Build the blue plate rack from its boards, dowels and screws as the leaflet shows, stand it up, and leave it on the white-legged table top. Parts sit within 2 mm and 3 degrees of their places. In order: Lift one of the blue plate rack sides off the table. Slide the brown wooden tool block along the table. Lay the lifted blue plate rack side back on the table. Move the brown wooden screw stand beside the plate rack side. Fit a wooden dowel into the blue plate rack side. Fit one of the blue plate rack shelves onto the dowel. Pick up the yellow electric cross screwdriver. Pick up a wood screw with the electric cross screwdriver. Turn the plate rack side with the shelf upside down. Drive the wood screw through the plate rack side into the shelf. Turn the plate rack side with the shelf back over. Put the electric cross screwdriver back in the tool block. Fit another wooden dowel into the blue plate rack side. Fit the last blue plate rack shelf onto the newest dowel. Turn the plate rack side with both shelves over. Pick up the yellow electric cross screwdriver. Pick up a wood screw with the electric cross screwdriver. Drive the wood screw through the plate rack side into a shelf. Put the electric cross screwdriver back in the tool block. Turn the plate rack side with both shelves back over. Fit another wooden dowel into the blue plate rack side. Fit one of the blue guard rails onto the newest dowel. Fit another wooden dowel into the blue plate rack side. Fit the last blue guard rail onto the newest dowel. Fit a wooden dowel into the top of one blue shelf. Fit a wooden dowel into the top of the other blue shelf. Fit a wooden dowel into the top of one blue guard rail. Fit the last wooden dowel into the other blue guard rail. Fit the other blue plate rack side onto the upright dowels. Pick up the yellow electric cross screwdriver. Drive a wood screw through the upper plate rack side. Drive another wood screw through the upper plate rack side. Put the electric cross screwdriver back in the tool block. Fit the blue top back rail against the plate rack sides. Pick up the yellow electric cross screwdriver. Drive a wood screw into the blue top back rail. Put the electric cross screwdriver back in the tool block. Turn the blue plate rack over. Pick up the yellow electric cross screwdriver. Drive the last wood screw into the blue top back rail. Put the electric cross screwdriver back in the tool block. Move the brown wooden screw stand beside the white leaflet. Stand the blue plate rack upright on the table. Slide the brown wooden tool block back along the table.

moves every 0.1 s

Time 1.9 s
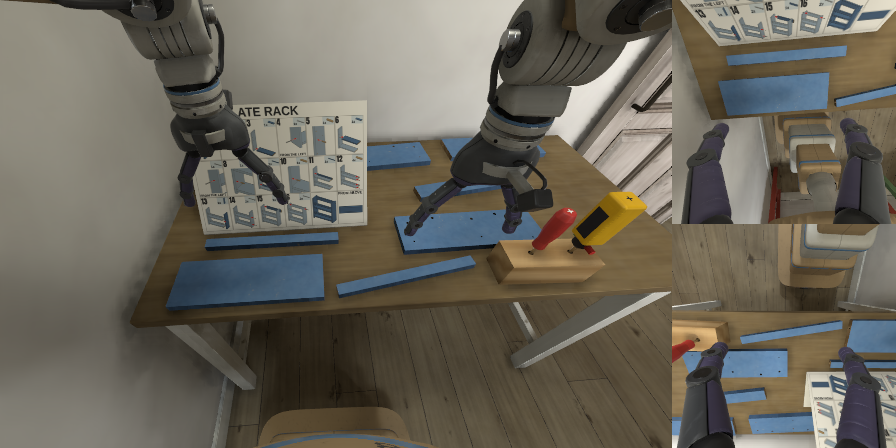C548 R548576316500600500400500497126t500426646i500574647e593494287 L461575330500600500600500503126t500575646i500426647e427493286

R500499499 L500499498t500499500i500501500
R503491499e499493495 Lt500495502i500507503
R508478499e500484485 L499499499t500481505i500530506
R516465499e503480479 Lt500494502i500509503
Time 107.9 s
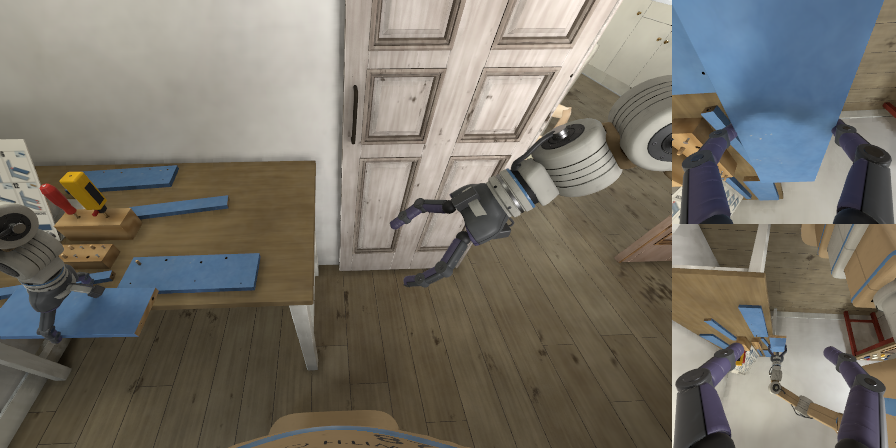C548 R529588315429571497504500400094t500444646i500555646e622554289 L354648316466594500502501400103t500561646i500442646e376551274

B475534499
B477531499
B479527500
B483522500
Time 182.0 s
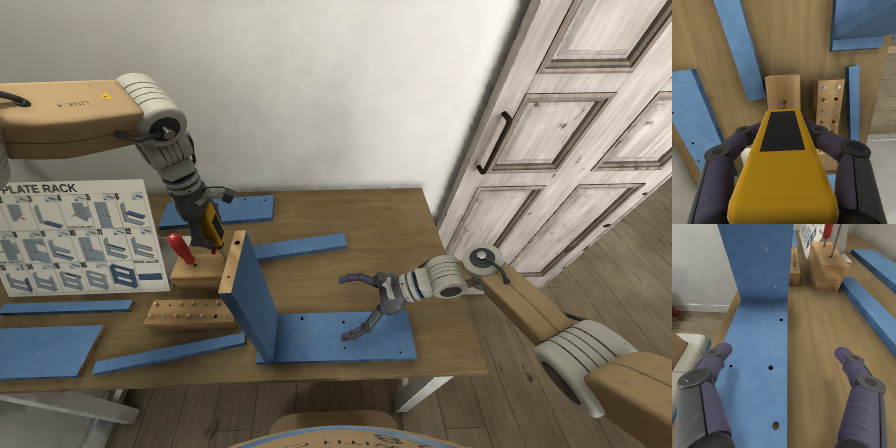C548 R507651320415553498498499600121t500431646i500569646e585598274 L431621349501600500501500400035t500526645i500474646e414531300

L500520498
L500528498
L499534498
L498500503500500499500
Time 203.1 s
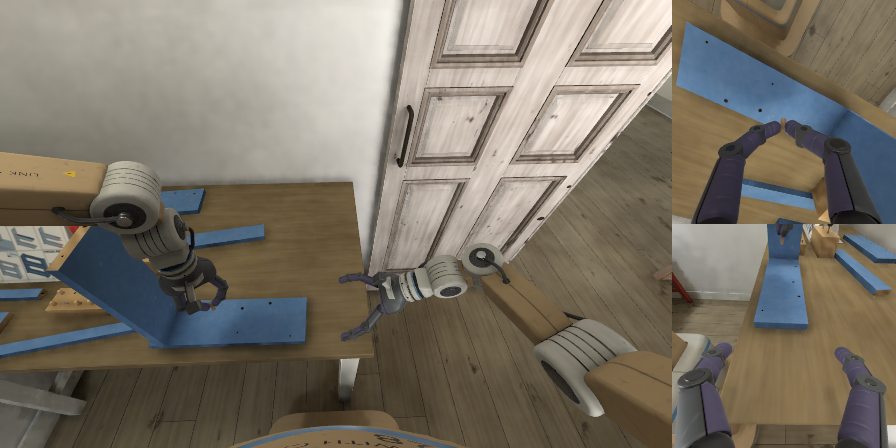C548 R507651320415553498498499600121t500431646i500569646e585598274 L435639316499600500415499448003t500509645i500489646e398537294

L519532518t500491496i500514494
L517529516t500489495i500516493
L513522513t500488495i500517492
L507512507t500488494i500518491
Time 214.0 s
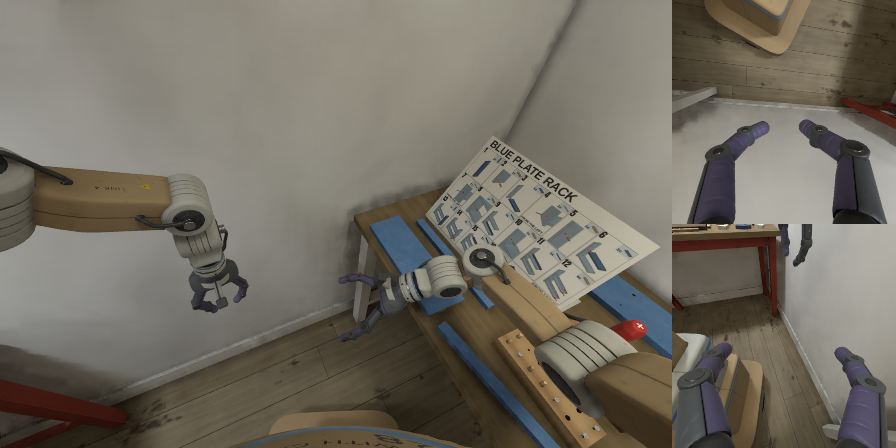C549 R506651319415553498497499600121t500431646i500569646e584598273 L437649321491599495415489448034t500526645i500475647e409546298

hold
hold
hold
R510498506510496496500
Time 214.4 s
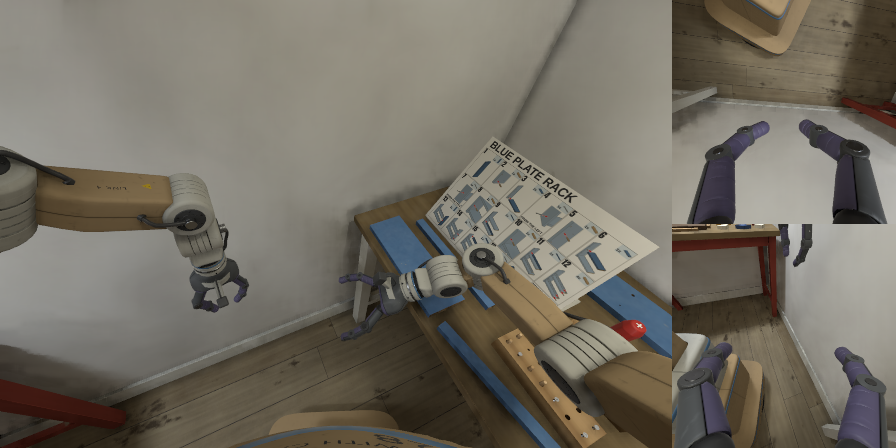C548 R507651320415553498497499600121t500431646i500569646e585598274 L437649322491599495415490448034t500526645i500475647e411546299

R519496513520491491500
R526494518527486487500
R531491521531483484500
R533489523532480483500
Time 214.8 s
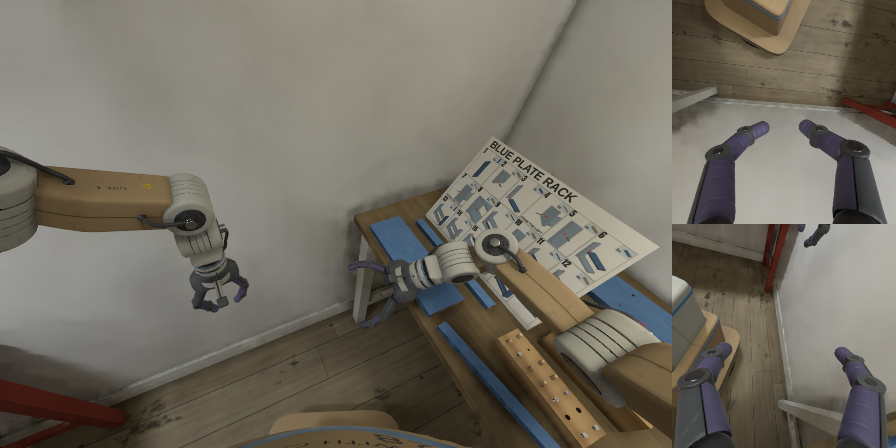C548 R516650327424565504480470593121t500431646i500569646e592594276 L437649322491599495415490448034t500526645i500475647e410546299

R533488523530478482500
R533488524529477480500
R531489523526477479500
R531490523524475479500
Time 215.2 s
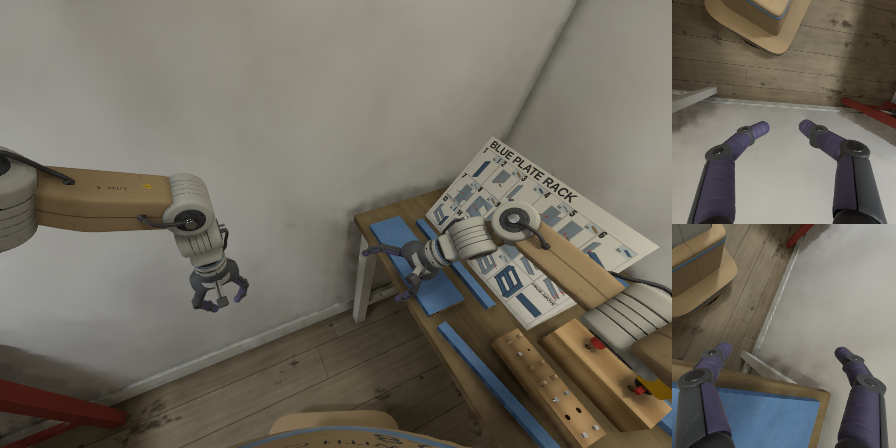C548 R532646339444581516437445555121t500431646i500569646e599586282 L437649322491599495415490448034t500526645i500475647e410546299

R532492523523473478500
R533497523521472476500
R533501523519472475500
R532506523517472475500
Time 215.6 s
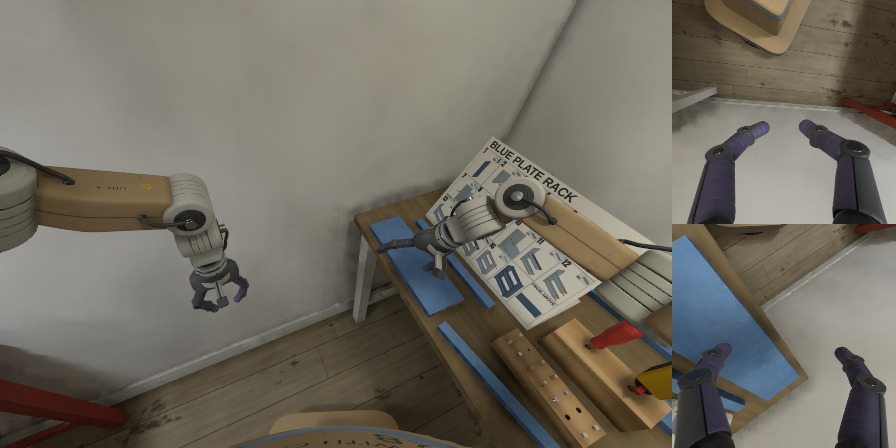C548 R547645350465591524407463505121t500431646i500569646e601577288 L437649322491599495415490448034t500526645i500475647e410546299

R530511522515472475500
R526515520512475477500
R521515515508480481500
R512509507504489489500
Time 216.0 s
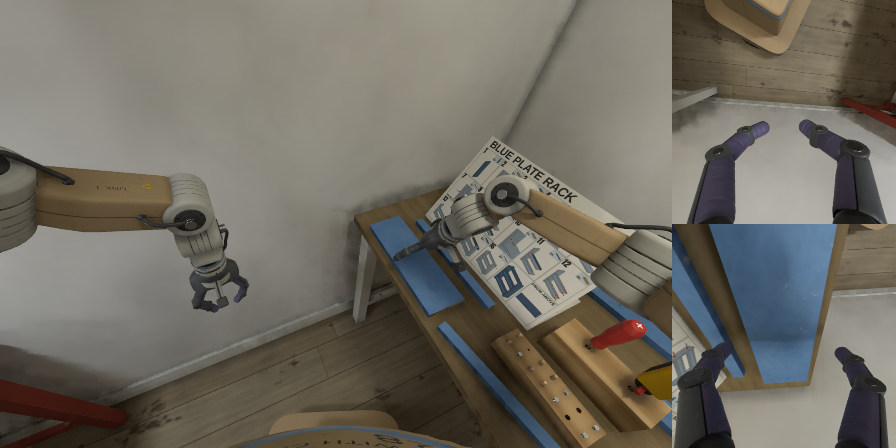C548 R559652359485594531406496466121t500431646i500569646e599573292 L437649322491599495415490448034t500526645i500475647e410546299

R504502502502496496500
hold
hold
hold
hold
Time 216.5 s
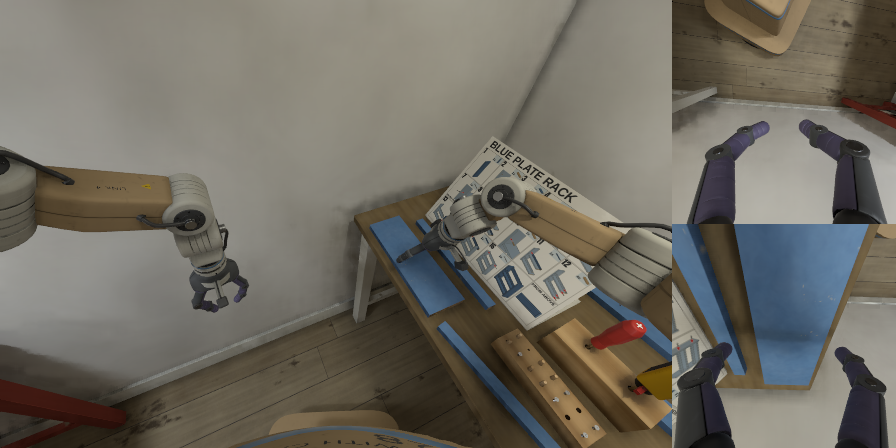C548 R561653360487594532407500463121t500431646i500569646e598573293 L437649322491599495415490448034t500526645i500475647e410546299

R493509501
R488519504500499500500
R490521504
R494517502
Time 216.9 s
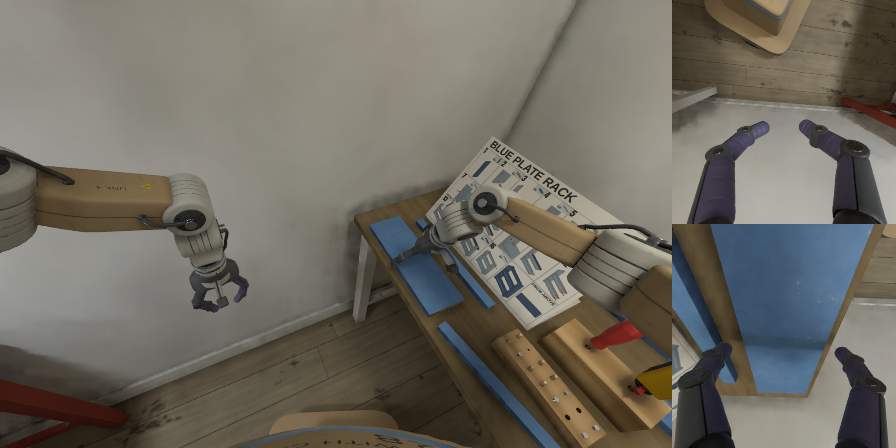C548 R557659361487594531408500462121t500431646i500569646e592575294 L437649322491599495415490448034t500526645i500475647e410546299

R498514500
R500512499
R500506498
hold
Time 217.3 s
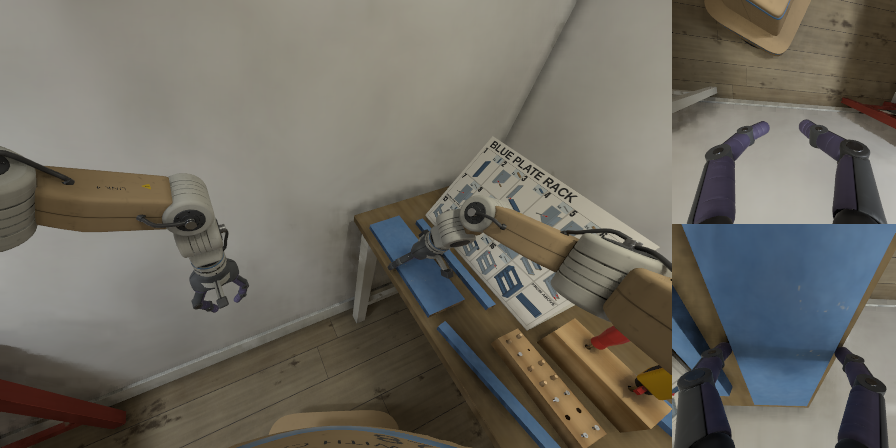C548 R557665362487594531408500462121t500431646i500569646e588576294 L437649321491599495415490448034t500526645i500475647e410546299

hold
hold
R500498498500500501500t500506500i500494500
hold
R500498498500500500500i500494500
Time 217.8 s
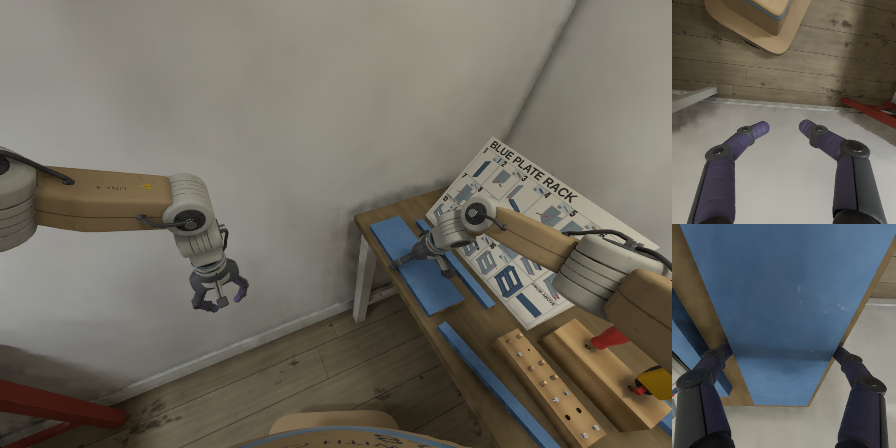C548 R557665362486594532408499462113t500434645i500564646e589577294 L437649322491599495415490448034t500526645i500475647e410546299

Rt500503500i500494500
Rt500503500i500494500
Rt500498501i500494501
Rt500507502i500487502
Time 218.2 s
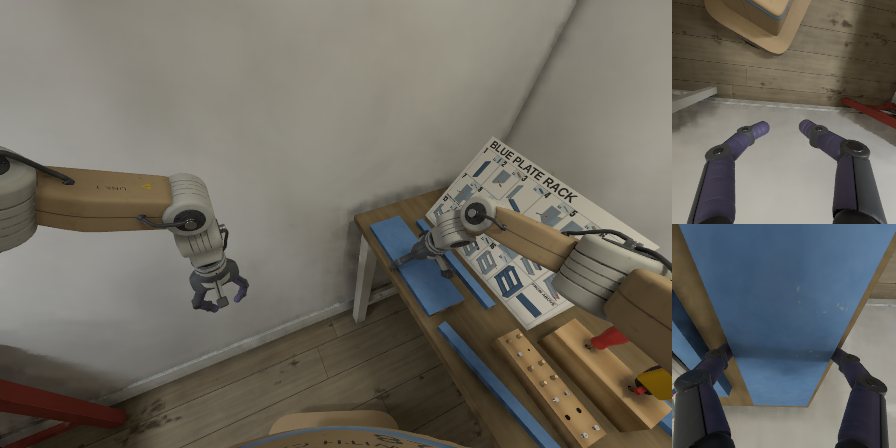C548 R557665362486594531408499462108t500435646i500560646e589577294 L437649322491599495415490448034t500526645i500475647e410546299

Rt500526502i500462499
Rt500543499i500440489
R500499499t500546497i500434484
Rt500547495i500433482
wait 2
Ri500433483
hold
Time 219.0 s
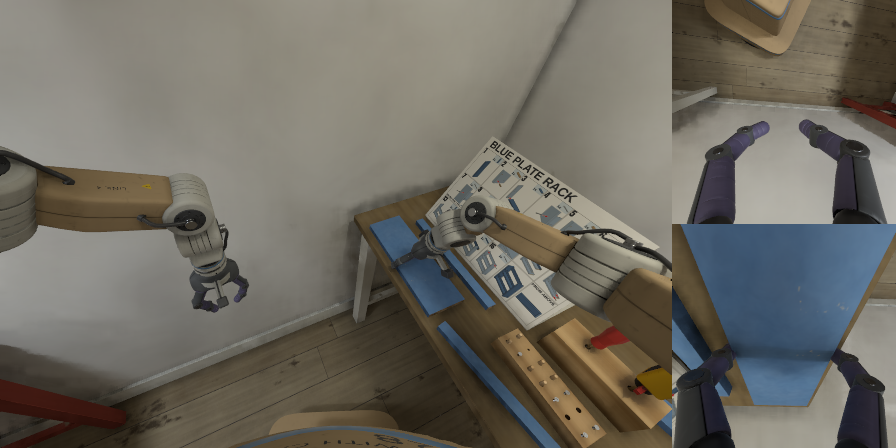C548 R557665362486594531408499462102t500439646i500558647e588576294 L437649322491599495415490448034t500526645i500475647e410546299

R500495498
R499488498
R499481499
R499479498
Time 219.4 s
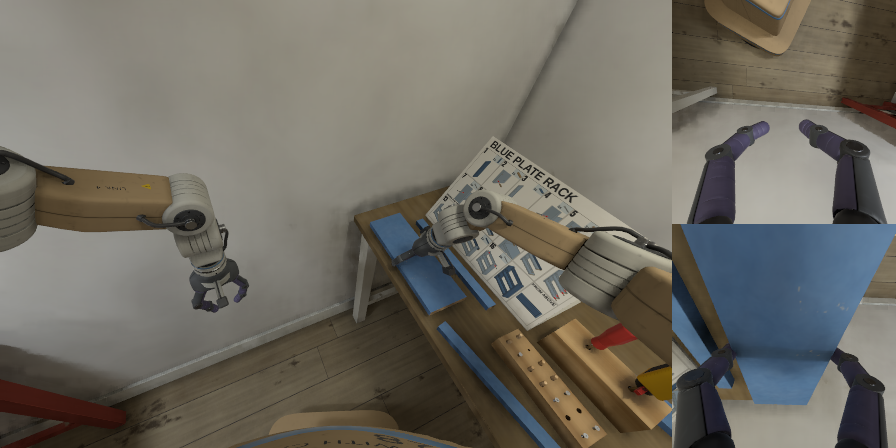C548 R557660362487594532408500462102t500439646i500558647e591575294 L437649321491599495415490448034t500526645i500475647e410546298

R501474501502500501500
R502466506504501504500
R502457511506501507500
R503448515508501509500
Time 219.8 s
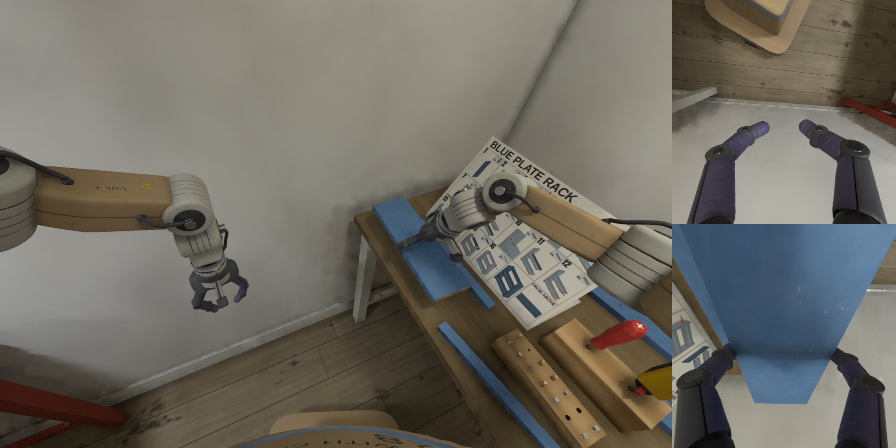C548 R557645366481590538407496463102t500439646i500558647e598572293 L437649321491599495415490448034t500526645i500475647e410546298

R503441517510501510500
R503440517510501510500
R503440518510501510500
R503442517510501510500
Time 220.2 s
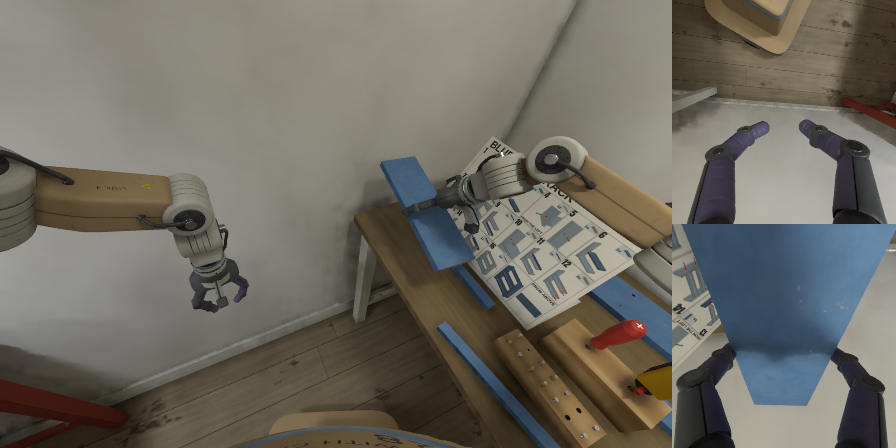C548 R559620374469580552408488463102t500439646i500558647e607566291 L437649321491599495415490448034t500526645i500475647e410546299

R503441517510501511500
R504441517510501511500
R503441518509501510500
R503440518509501511500
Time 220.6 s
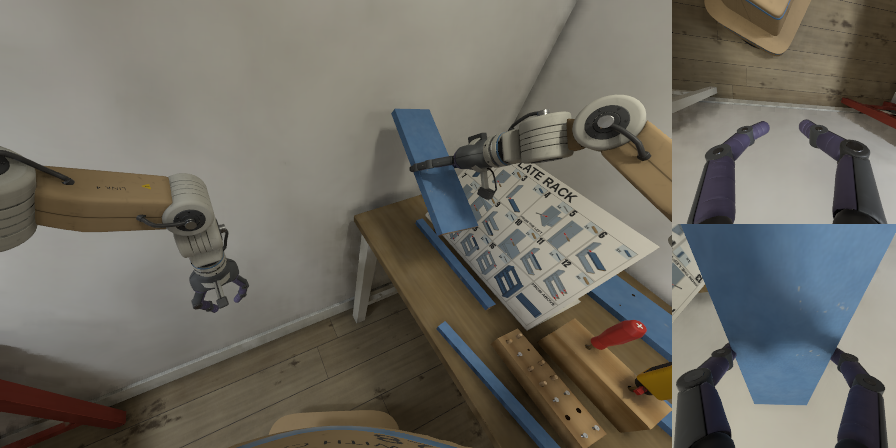C548 R560595383458566562410478462102t500439646i500558647e612559291 L437649321491599495415490448034t500526645i500475647e410546298

R503442517509501511500
R503441517510501511500
R502445516509500510500
R502453513508500508500
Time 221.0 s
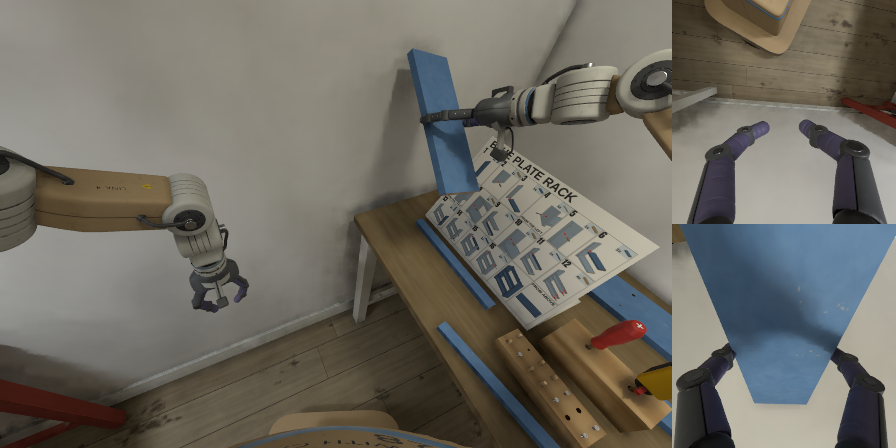C548 R561572391449550570414470460102t500439646i500558647e613553292 L437649321491599495415490448034t500526645i500475647e410546298

R500467508506500506500
R499485502
R499495499
hold
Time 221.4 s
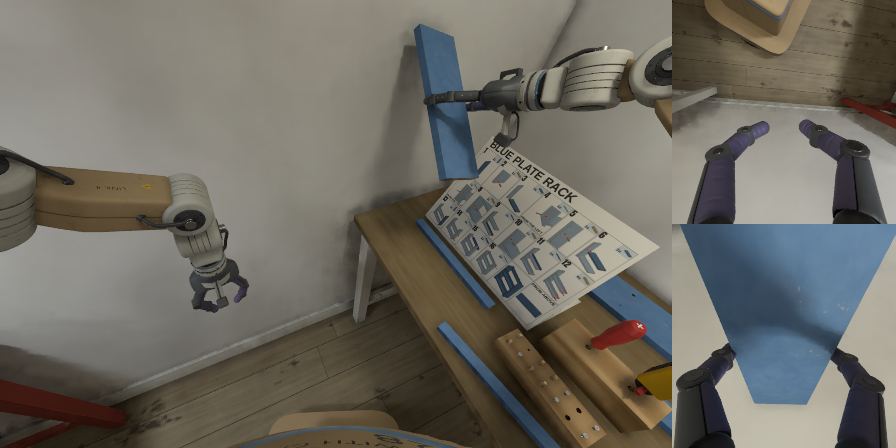C548 R561566393448546572415468459102t500439646i500558647e612551293 L437649321491599495415490448034t500526645i500475647e410546298

hold
B500499498
B500499493
B499498485
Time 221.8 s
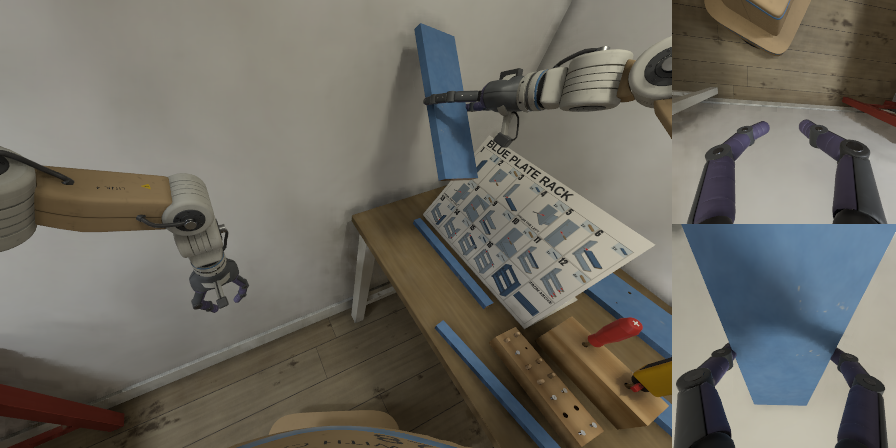C548 R561566393448546572415468459102t500439646i500558647e612551293 L437649321491599495415490448034t500526645i500475647e410546298

B498497476
B497496468
B496496460
B495495453
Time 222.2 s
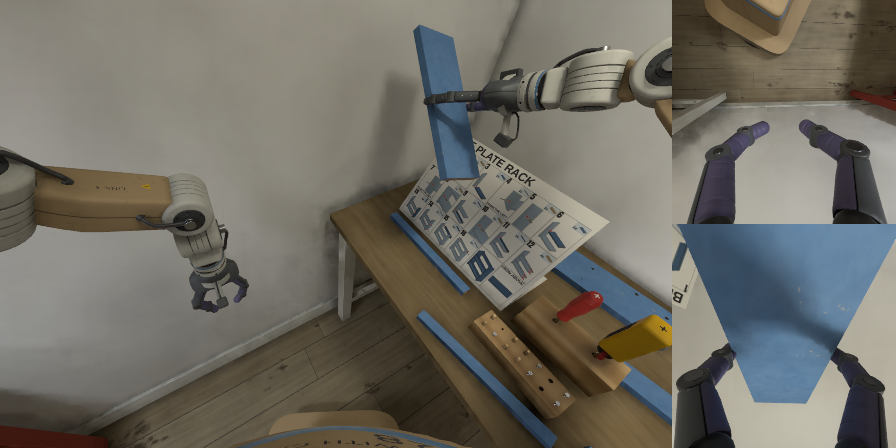C548 R561566393448546572415468459102t500439646i500558647e613551292 L437649321491599495415490448034t500526645i500475647e410546298

B494493446
B494492439
B494493434
B493492430
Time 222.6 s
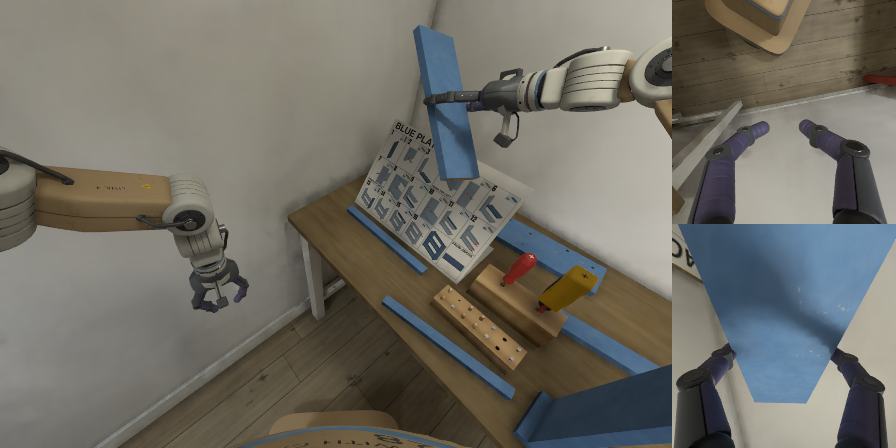C548 R561567393448546572415468459102t500439646i500558647e610551296 L437649321491599495415489448034t500526645i500475647e407546296

B492491425
B492491421
B492491420
B491490416
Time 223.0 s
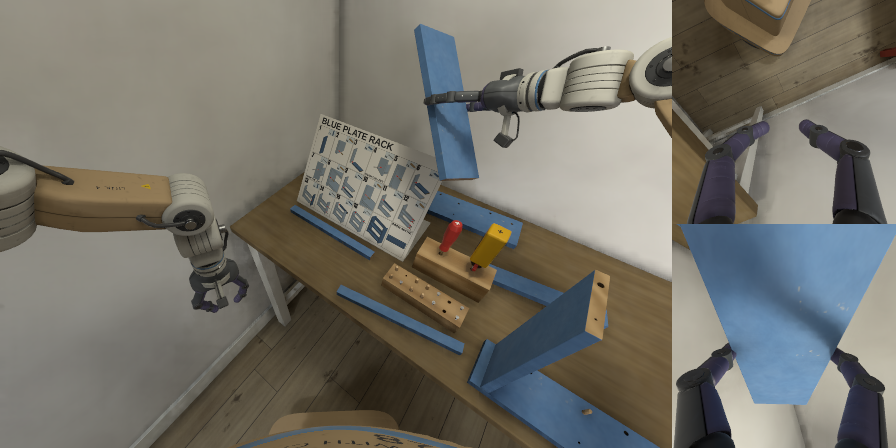C548 R561566393448546572415468459102t500439646i500558647e610551296 L437649321491599495415489448034t500526645i500475647e407546295

B491490417
B492491419
B492491418
R498497498 B492491420
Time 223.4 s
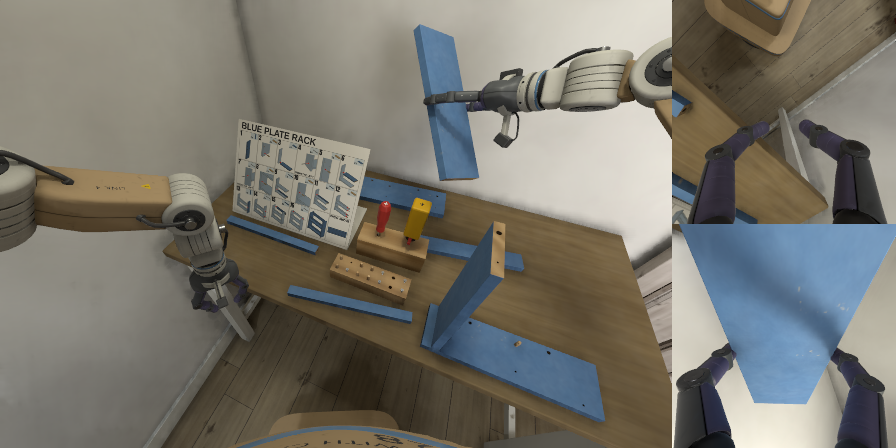C548 R561566393448546572415468459102t500439646i500558647e610551296 L437649321491599495415489448034t500526645i500475647e407546296

B492491424
B492491425
B493492430
B493493437
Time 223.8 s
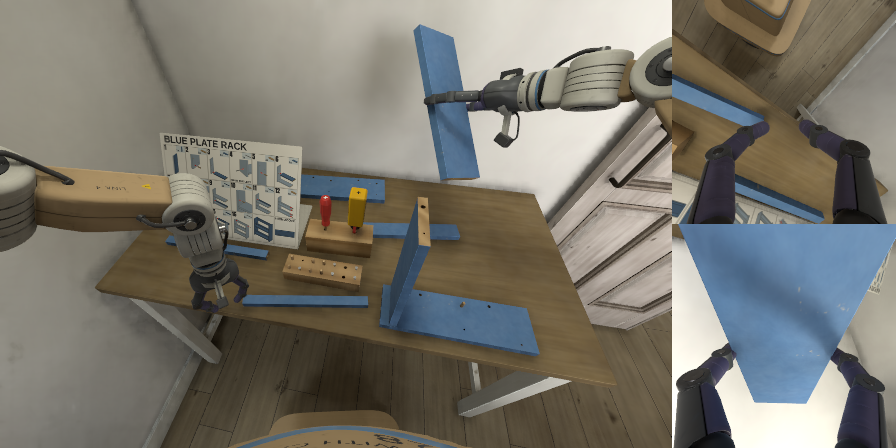C548 R561566393448546572415468459102t500439646i500558647e610551295 L437649321491599495415489448034t500526645i500475647e407546297

B494493442
B495494448
B496495455
B496496463
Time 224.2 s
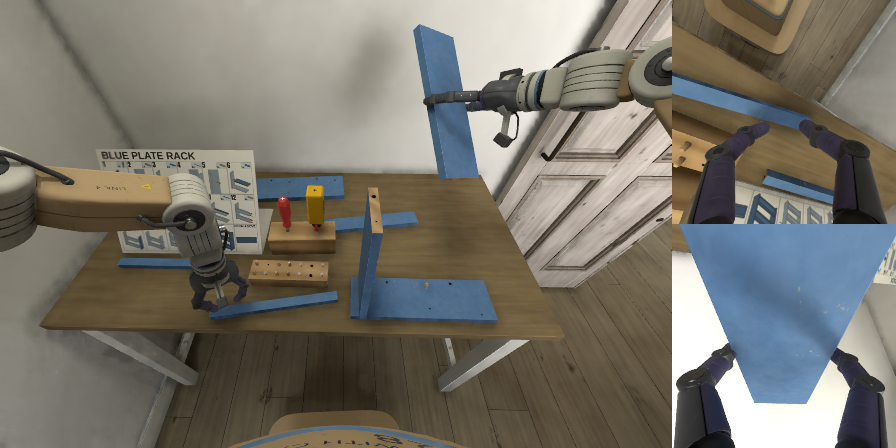C548 R561566393448546572415468459102t500439646i500558647e611551294 L437649321491599495415489448034t500526645i500475647e408546297

B497496470
B498497477
B499498486
hold
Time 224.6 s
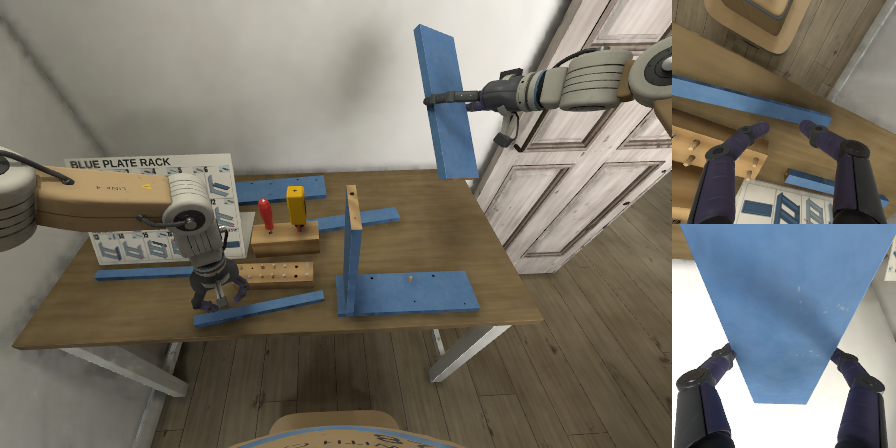C548 R561566393448546572415468459102t500439646i500558647e612551293 L437649321491599495415489448034t500526645i500475647e409546298

hold
hold
hold
hold
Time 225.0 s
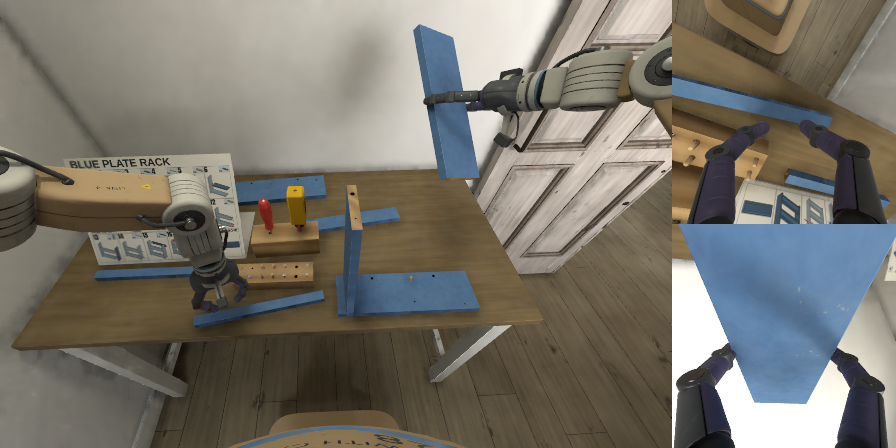C548 R561566393448546572415468459102t500439646i500558647e613551293 L437649321491599495415490448034t500526645i500475647e410546298

R498505488493501508500
R497513478486503517500
R497519468479504523500
R496523460474504527500
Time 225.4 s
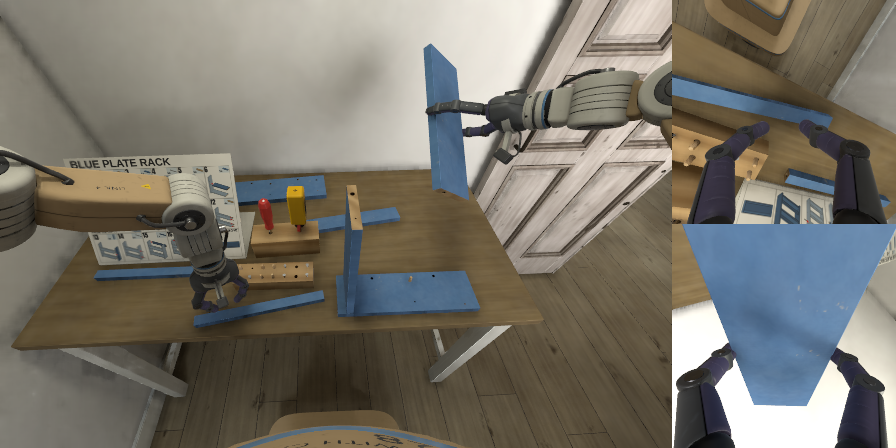C548 R560573383439547563426438474102t500439646i500558647e615556289 L437649321491599495415490448034t500526645i500475647e410546298

R495524455472504527500
R495525453470504526500
R496525451468504525500
R495525451466504524500
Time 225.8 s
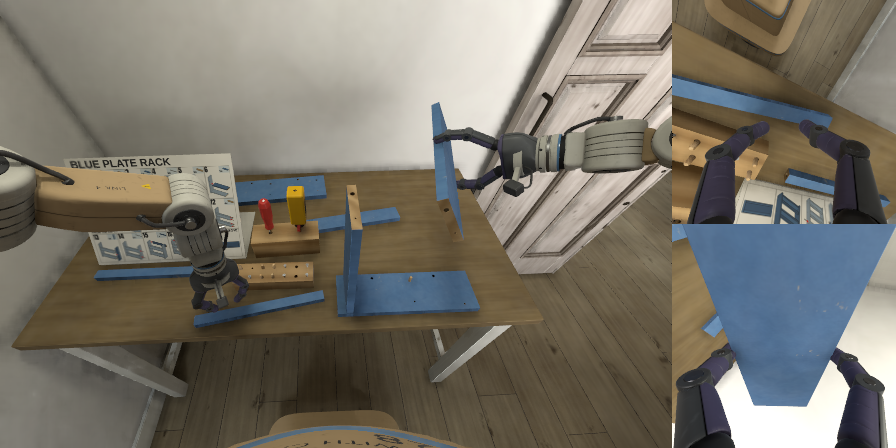C548 R559585363425546547455412514102t500439646i500558647e620566280 L437649321491599495415490448034t500526645i500475647e410546299

R495525454466504521500e509512482
R495525455465503520500e508509484
R495526458463503518500e506505488
R494525462462503516500e504502493
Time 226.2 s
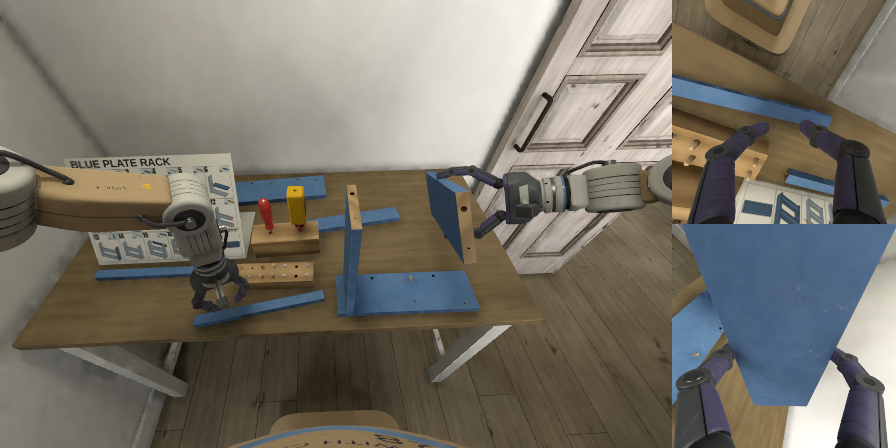C548 R556596345415544528481423561102t500439646i500558647e624571272 L437649322491599495415490448034t500526645i500475647e410546299

R494525469462502514500e500498501
R494526474461502513500e495496509
R494525483461502510500e489491521
R493525491462501508500e482486532
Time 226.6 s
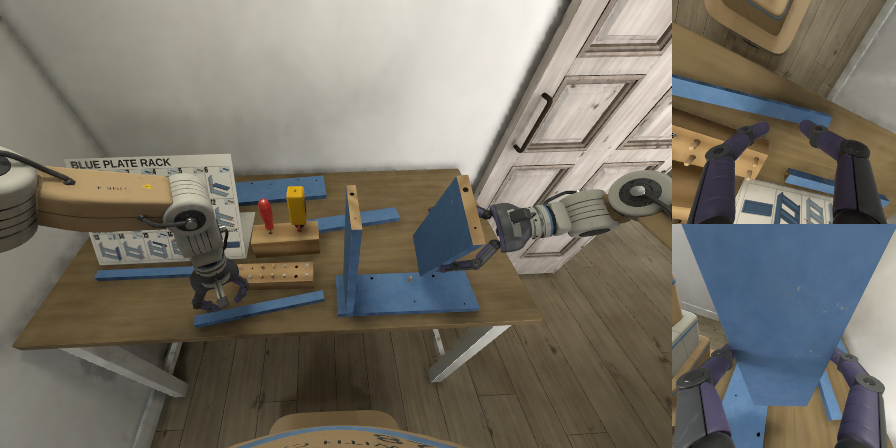C548 R554609336408537507494469595102t500439646i500558647e623570275 L437649322491599495415490448034t500526645i500475647e410546299

R493522499467500505500e472482541
R495516503474500503500e466481542
R498507503486501500500
R499500500496501499500
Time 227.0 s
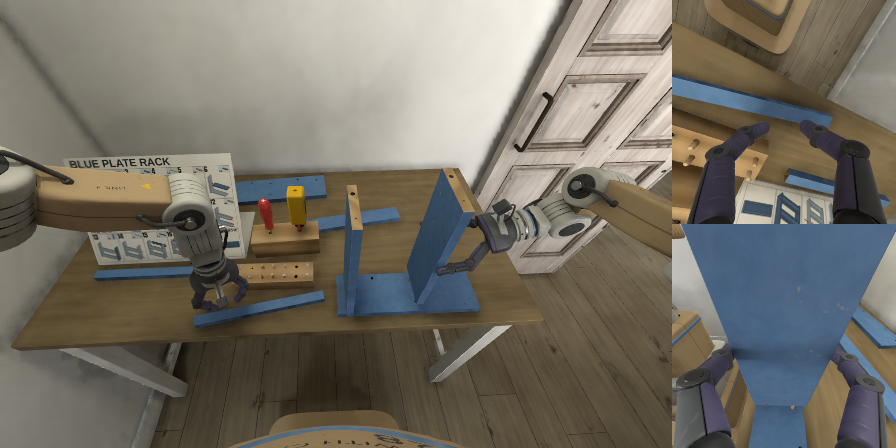C548 R553615336406534496496499600102t500439646i500558647e613564288 L437649321491599495415490448034t500526645i500475647e410546298

hold
hold
hold
hold
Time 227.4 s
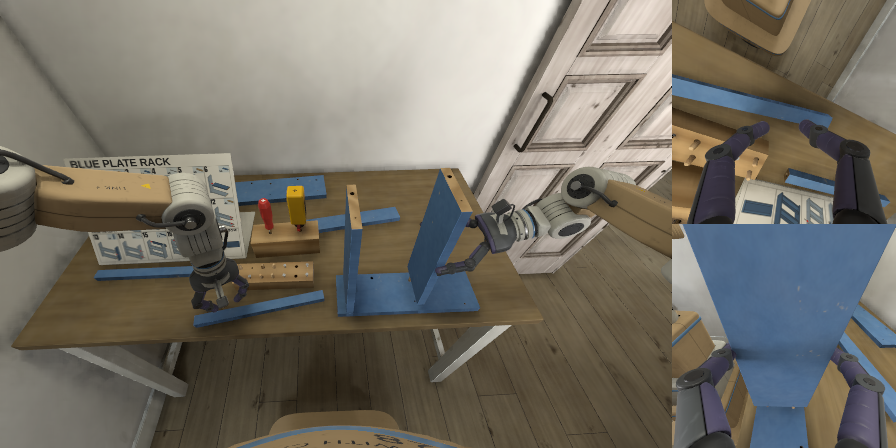C548 R553615337406534496496500600102t500439646i500558647e612564289 L437649322491599495415490448034t500526645i500475647e410546299

R497497497
hold
hold
R498497497
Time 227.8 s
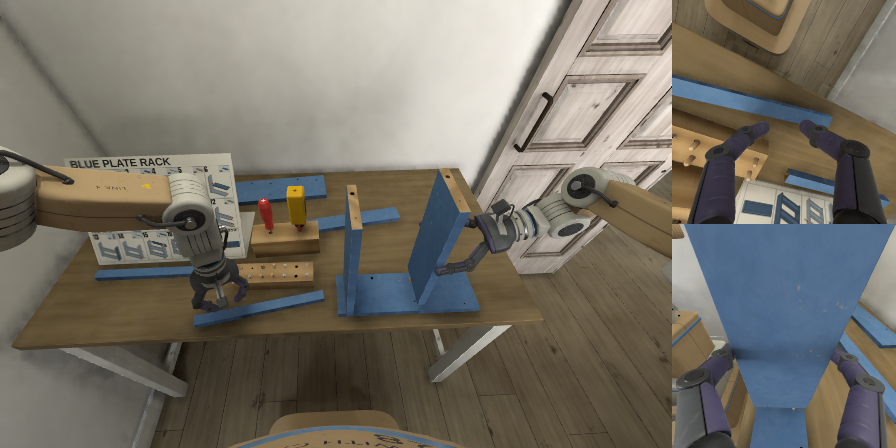C548 R553615336406534496496500600102t500439646i500558647e613564288 L437649321491599495415490448034t500526645i500475647e410546299

hold
hold
R499500498500500501500
R501502498500500502500
